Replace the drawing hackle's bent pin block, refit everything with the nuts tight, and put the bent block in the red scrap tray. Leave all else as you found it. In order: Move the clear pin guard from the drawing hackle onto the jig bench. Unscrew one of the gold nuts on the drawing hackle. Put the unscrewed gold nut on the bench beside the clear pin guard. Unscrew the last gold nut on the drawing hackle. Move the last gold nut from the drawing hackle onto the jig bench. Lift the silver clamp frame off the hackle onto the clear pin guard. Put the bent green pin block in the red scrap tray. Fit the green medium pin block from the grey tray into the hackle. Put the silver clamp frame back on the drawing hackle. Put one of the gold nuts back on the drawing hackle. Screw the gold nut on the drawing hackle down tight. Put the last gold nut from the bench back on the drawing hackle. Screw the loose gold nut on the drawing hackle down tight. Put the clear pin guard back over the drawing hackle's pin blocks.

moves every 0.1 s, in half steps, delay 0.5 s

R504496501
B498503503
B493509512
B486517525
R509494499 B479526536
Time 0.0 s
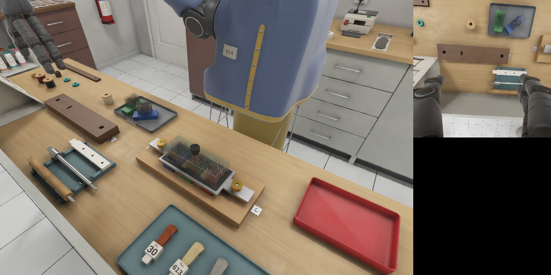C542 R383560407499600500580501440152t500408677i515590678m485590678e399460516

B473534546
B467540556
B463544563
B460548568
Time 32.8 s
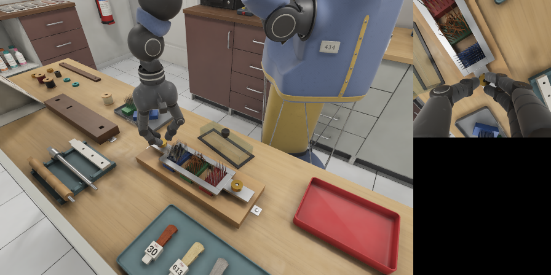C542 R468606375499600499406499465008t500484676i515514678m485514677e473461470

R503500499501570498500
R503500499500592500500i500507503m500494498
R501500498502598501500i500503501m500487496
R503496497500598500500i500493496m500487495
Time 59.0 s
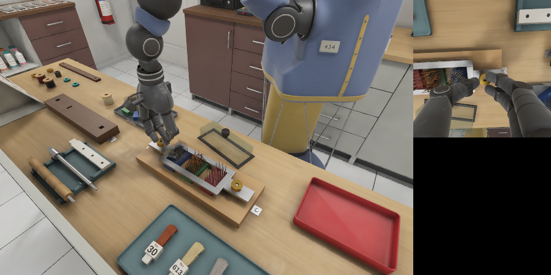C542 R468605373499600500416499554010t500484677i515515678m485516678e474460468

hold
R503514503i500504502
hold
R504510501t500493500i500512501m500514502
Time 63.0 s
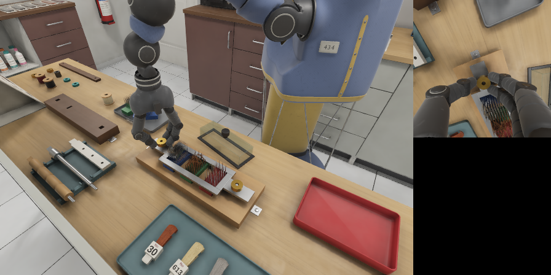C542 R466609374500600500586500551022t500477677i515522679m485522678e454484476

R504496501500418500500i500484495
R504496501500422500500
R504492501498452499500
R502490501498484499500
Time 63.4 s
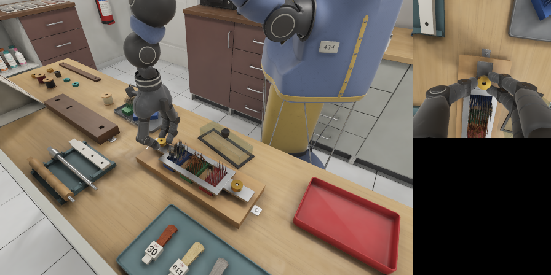C542 R466609373500600500542500591018t500480675i515521678m485520677e457479474

R501492503
Rt500514495i500486495m500489497
Rt500512496i500487495m500491497
Rt500510497i500489496m500492498
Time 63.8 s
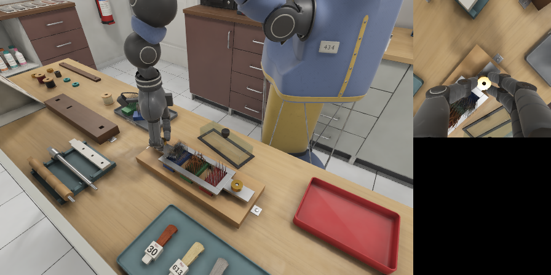C542 R467609373500600500485500599018t500480675i515521678m485520677e461474473

Rt500511496m500492497
R502486501
R503472503500502500500
R508458515499512502500t500512495i500488496m500491497
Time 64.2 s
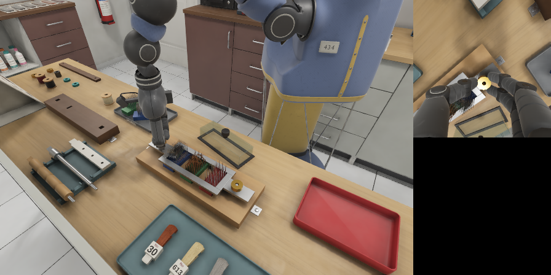C542 R467608373500600500482500598018t500480675i515521678m485520677e461474473

R515452528499524502500t500511496i500489496m500492498
R522468544500530500500
R527492556501534498500t500513495i500488496m500491497e490508547
R526506558501536498500t500515494i500486495m500489496e488514545
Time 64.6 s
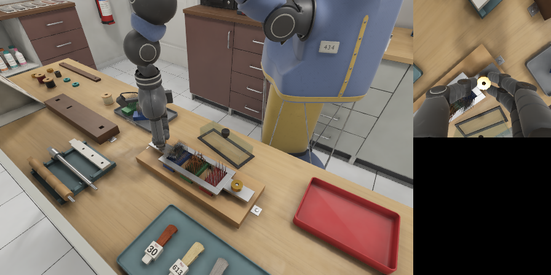C542 R467607373500600500483500599018t500479676i515521678m485520677e462473474

R525506556502536501500t500517493i500485494m500488495e487516542
R527506554502536501500e488518540
R527506554502534501500m500488496
R527512554502534501500
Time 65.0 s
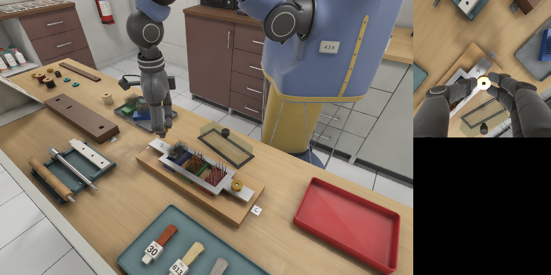C542 R471600382500600499505501600018t500479676i515521678m485520678e462472485

R524524551502536501500
R519544539501536498500
R515558528501532498500
R508560515502522501500
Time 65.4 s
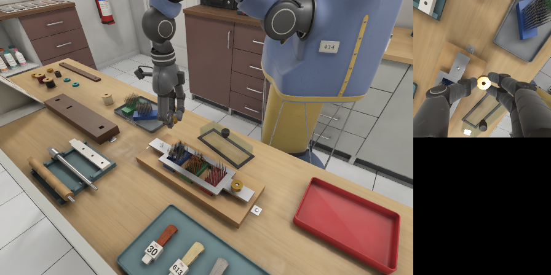C542 R475602394499600499532501595018t500480676i515520678m485519677e460474495

R505552506502512501500
R503536503
R501520503
Rt500515494i500487495m500491497
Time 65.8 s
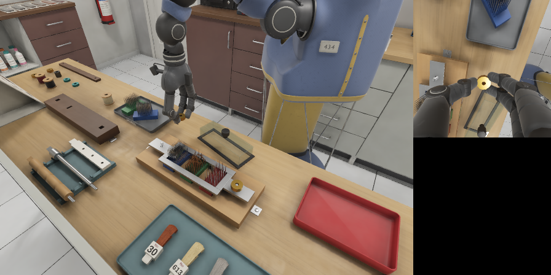C542 R479610402500600499553501585018t500480676i515520678m485519677e455481500

R502500501t500511496i500489496m500493498
hold
hold
Rt500509497i500492497m500494498
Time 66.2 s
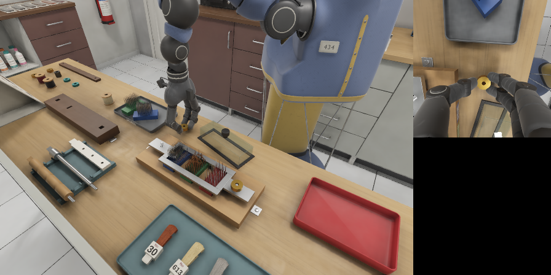C542 R479621403500600501560500580018t500480676i515520678m485519677e452486497

R501498503t500503499i500497499m500498499
R503496503t500499500i500501500m500501500
R504492501t500498500i500502500m500502500
R502482501t500497500i500503500m500503500
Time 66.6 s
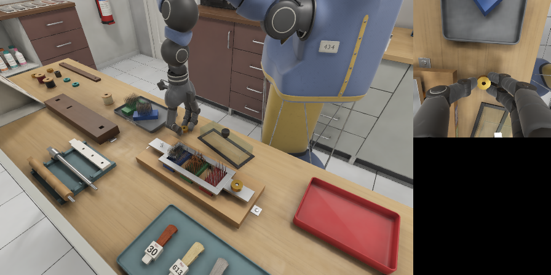C542 R479622403500600500560500580018t500479676i515521678m485520678e451487496

R502464501500502500500t500496500i500504500m500504500
R502438501499504502500t500493500i500507500m500507500
R506416495500506500500i500505500e531456522
R513408479500512500500
R523414459500520500500t500498500
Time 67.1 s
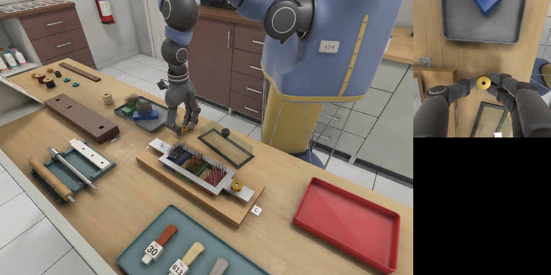C542 R480620403500600500560500580023t500477676i515523678m485522678e452486497

R535442435500526500500i500501500
R544470417500528500500
R548488412501528498500e494506406
R546494418501528498500e486524410
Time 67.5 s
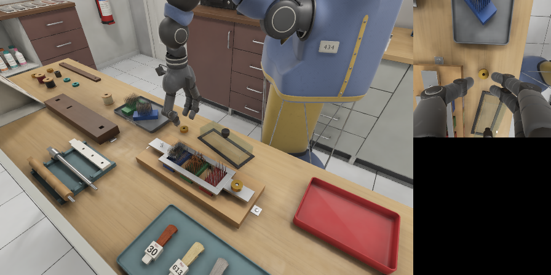C542 R481604401499600500564501577036t500470676i515529678m485529678e458477500

R546496420498528499500e496516411
R547498416498530499500e516496409
R551496411498532499500e527488406
R551496409498532499500
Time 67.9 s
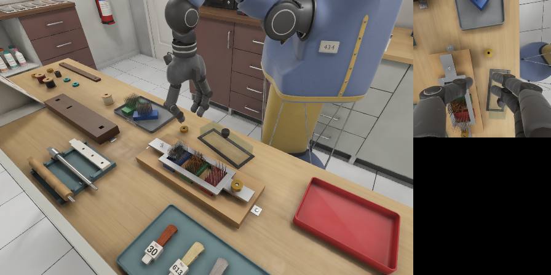C542 R489596385499600501578500562037t500469676i515530678m485529678e461473484

R549496408498530499500
R550496407498528499500
R549498408498526499500
R548500412496524499500e520522416
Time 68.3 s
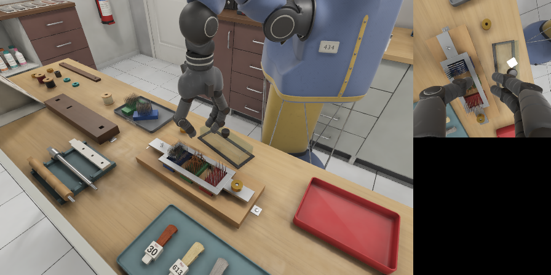C542 R500596366499600501590500543037t500469676i515530678m485529678e465471462

R536506432496518499500e500540433
R521518458498512499500e496534453
R510518482498506499500e496522474
R506506495497502501500
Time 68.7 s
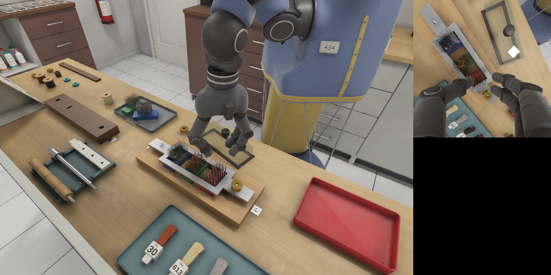C542 R511596345499600502597500522038t500469676i515530678m485529678e476468441

hold
hold
R501498503500508500500i500499500
R503498505500542500500t500509500i500491500m500491500
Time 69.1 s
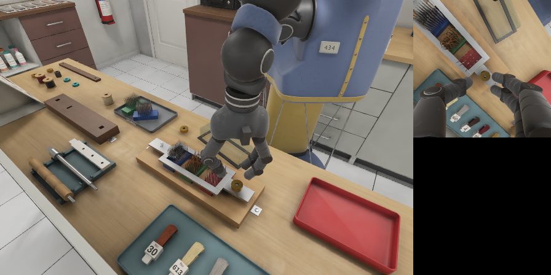C542 R516599334500600501599500512038t500469676i515530678m485529678e477473430

R503498509498576499500t500511500i500488500m500489500
R503502509498592499500t500511500i500488500m500489500e464544501
R504506508500596500500t500505499i500495499m500496499e464548493
R505510506503596499500t500501500i500498500m500498500
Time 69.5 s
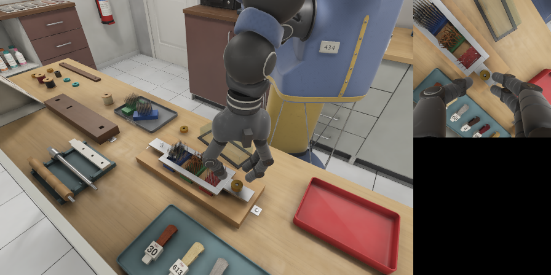C542 R517599334499600501600501510038t500469676i515530678m485529678e477474430

R507514504500594500500t500507498i500494498m500495499
R507518504500592500500t500520492i500484494m500484495
R506518506500592500500t500501500i500499500m500499500
R507518504500592500500t500510496i500491497m500491497e485534489
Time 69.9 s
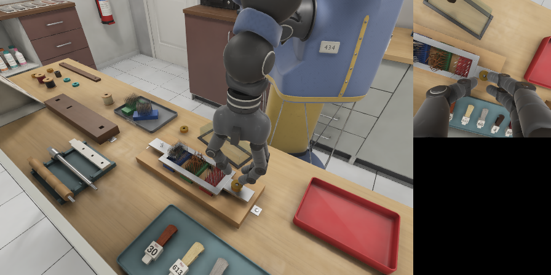C542 R517600336500600500585500448015t500481676i515518678m485519678e471481430

R508520502500568500500t500491505i500507504m500506503e485536489
R503522503500530500500i500505502e485536489
R499514502500482500500e490524493
R497512503500436500500i500507503m500507503e497508495
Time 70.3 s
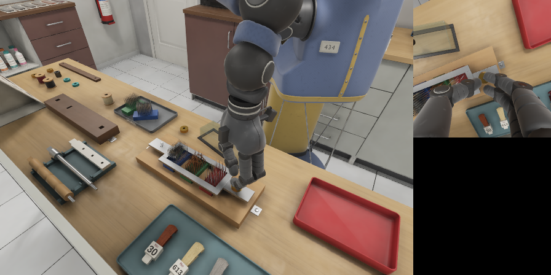C542 R518605336500600500531500405000t500493672i515508675m485509675e467486429

R496512501500412500500i500508504m500508504e503498497
R496512499500406500500i500508504m500510504e508492496
R496512499500404500500i500509505m500511505e510490495
R496512499500404500500i500510506m500512506e510490495
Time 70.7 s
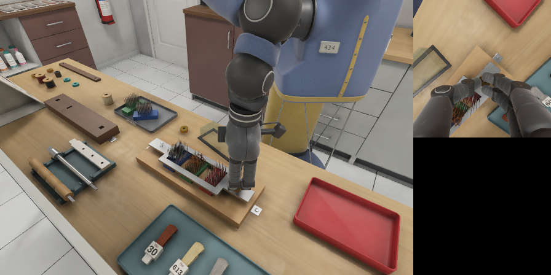C542 R519608336500600500507500400002t500485676i515510675m485509675e465491427

R499512497499402502500i500511506m500514506e513490493
R499512497499400502500i500512506m500515506e516488490
R499512496499400502500i500513506m500515506e514488490
R501514496499402502500i500514506m500516506e516486490
